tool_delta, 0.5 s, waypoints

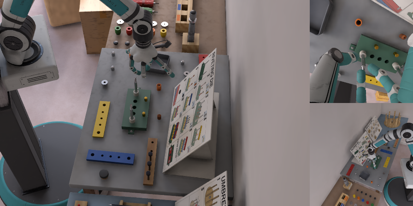R -48 1198 1109, 0 100 -1, -60 -1 -80, 26, tips 0 -21 147, 112 -37 129, 12 17 146, -12 17 146, -112 -37 129. Base. Camera 1346, 0 79 62, 100 0 0

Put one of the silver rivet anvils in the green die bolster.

R423473532500500424501t500500499i499501501m500500500r500500500l500500500 B500500500
